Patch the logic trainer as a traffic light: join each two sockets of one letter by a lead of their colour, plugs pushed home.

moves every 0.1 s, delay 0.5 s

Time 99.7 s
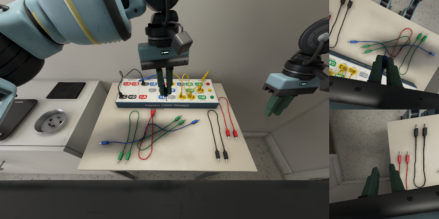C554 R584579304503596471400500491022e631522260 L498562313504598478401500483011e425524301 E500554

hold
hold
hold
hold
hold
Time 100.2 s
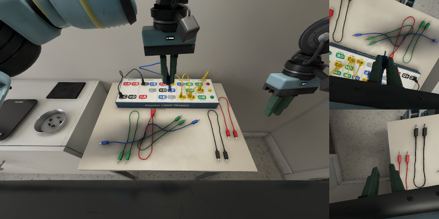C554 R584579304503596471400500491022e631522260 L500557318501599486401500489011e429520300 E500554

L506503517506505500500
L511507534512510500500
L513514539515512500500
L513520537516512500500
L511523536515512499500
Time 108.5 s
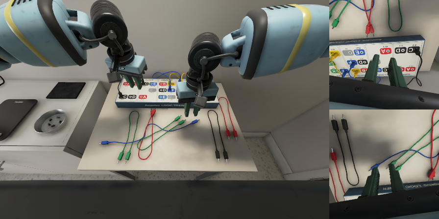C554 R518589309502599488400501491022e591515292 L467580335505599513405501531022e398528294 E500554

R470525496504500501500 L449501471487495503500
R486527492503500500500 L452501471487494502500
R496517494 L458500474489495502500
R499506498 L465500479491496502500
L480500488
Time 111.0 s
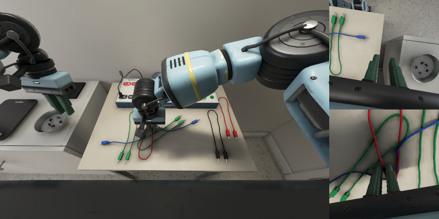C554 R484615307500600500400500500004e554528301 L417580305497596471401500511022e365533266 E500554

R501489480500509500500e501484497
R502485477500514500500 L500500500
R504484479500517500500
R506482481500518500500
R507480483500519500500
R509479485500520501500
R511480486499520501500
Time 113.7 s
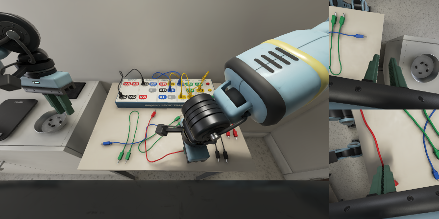C554 R516604281500600499493501600002e580508293 L417580305497596471401500511022e365533266 E500554

hold
hold
R500500500500500500520
hold
hold
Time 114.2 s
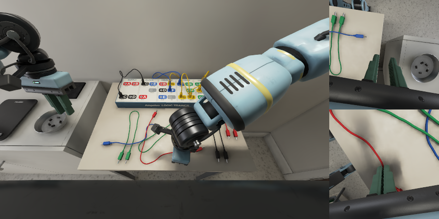C554 R510615281500600500518500598002e572516298 L417580305497596471401500511022e365533266 E500554

hold
R500499500
R500493500
R500487500
R500485500
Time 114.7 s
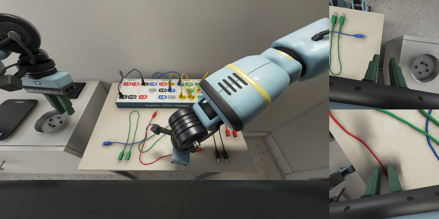C554 R510615281500600500518500598022e571515298 L417580305497596470401500511022e365533266 E500554

R500487500
R500492500
hold
hold
hold
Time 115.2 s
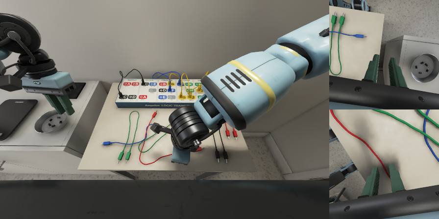C554 R510612281500600500518500598022e572514297 L417580305497596471401500511022e365533266 E500554

R485497502501498505500
R469494505502496511500e494502501
R459492507502495515500e493505502
R453491508502495517500e494508504
R452491508502495518500
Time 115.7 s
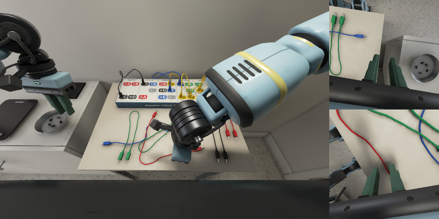C554 R510608282500600500518500598022e573511296 L417580305497596471401500511022e365533266 E500554

R452491508502494519500
R451491508501494519500
R451491508501494518500e491517506
R451491508501494518500e489519506
R451492508500494519500e488523506
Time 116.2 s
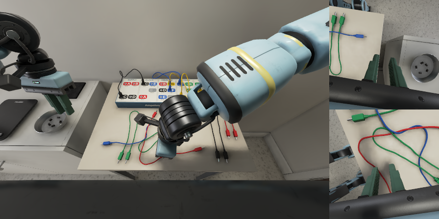C554 R491604285476597502510500599022e571513297 L417580305497596471401500511022e365533266 E500554

R452498507499495519500e485529505
R454506506499495518500e484535505
R464514504500495516500
R478524500500496512500
R490515500500498507500
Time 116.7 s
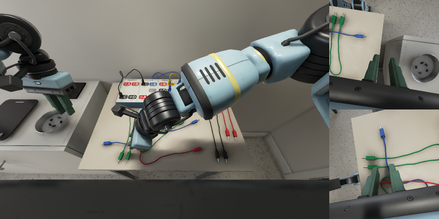C554 R464600289445583500499500600022e566524301 L417581306497596471401500511022e365533266 E500554

hold
hold
R500500500
R499502500500501500500
R492511500500503500500
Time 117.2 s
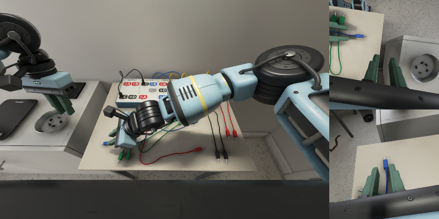C554 R446605291424565493491500600022e559541303 L417580305497596471401500511022e365533266 E500554

R485519500500505500500
R484520499500505500500
R488516500
R493508500
hold
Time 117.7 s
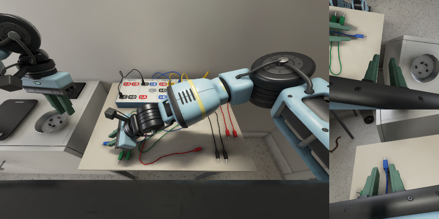C554 R445607291424564494492500600022e559544303 L417580305497596471401500511022e365533266 E500554

Re498497501
R499502500500500500478
hold
hold
hold
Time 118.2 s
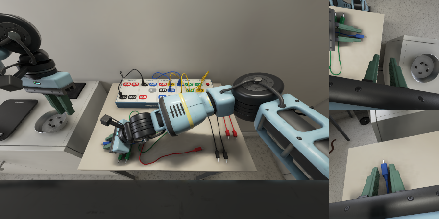C554 R439614291423564498497500600022e554556301 L417580305497596471401500511022e365533266 E500554

hold
hold
hold
hold
hold
hold
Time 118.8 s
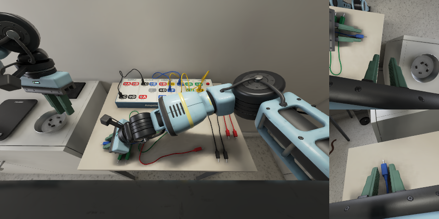C554 R439614291423564498497500600022e553554301 L417580305497596471401500511022e365533266 E500554

R502491502500498496500
R505480504501496493500
R509475506501494492500e496457502
R513476507501492491500e505473501
R516475510501490490500 Le500498501
R522476512501488489500
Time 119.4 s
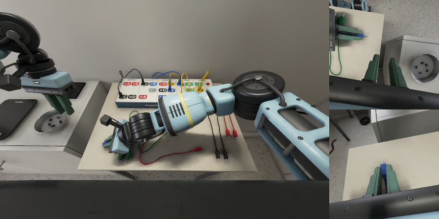C554 R439613291424565497497501600011e553554301 L417580305497596471401500511022e365533266 E500554

R527477514502486488500
R531482515503485488500
R532482516504486488500
R532484517504486488500
R532485517505486489500
